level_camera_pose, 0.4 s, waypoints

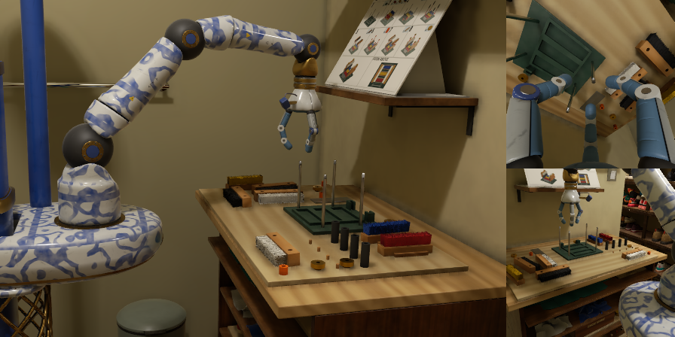R 136 243 1558, -1 100 0, -38 0 92, 53, tips 0 -38 147, 28 16 147, -28 17 147. Base. Camera 445, 0 20 98, 100 -3 0
R534561639499600500462500592053t500500500i500500500m500500500 B500500500

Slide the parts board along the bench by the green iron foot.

R537563646500600500465500594036t500510500i492495500m508495500
